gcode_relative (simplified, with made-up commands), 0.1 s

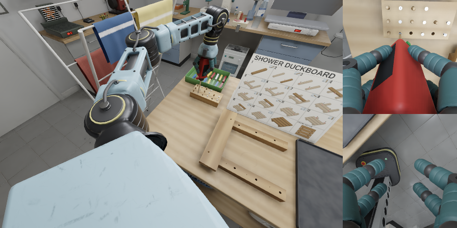R 389 -318 151, 0 0 -100, -19 -98 0, 36, tips 19 -26 131, 19 26 131, -19 26 131, -19 -26 131. L 515 479 192, -2 0 -100, 47 -88 -1, 17, tips 19 17 130, 19 -17 130, -19 -17 130, -19 18 130. Base. Head 60 52. Camera 90 65 554, 31 54 -78, 87 -50 0

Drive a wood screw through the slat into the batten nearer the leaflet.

T1 G91 G1 X0.0 Y0.0 Z0.0 A0.0 B0.0 C0.0 S35.6
T2 G91 G1 X0.0 Y0.0 Z0.0 A0.0 B0.0 C0.0 S2.5
T2 M100 (middle) 0.0 0.1 0.9
